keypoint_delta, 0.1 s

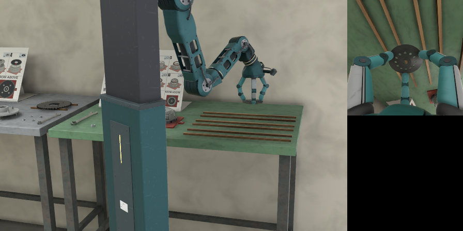R 322 458 1927, 1 100 0, -92 1 -40, 67, tips 0 -39 151, 37 22 151, -37 21 151. Base. Camera 1404, -1 26 96, 100 3 0

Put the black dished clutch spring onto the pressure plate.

R437501501481501497513499499t500507498i485491496m515492496 B500500500
